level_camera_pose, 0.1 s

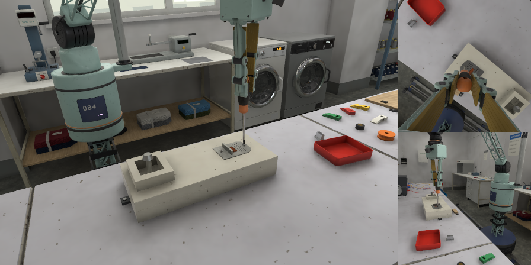R 111 211 687, 0 100 1, -56 1 -83, 31. Camera 461, -2 45 89, 100 5 0
R528553422500600501444501417031

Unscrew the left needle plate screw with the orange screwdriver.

R528553422500600500477500403001
